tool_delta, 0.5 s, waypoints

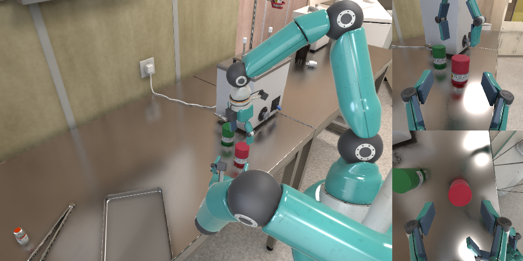R 151 588 767, 13 99 9, 54 0 -84, 74. L 113 630 671, 36 1 93, 93 1 -36, 78. Camera 710, 0 60 80, 100 0 0

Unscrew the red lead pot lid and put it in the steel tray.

R499500502500500502500 L498498503501501499500
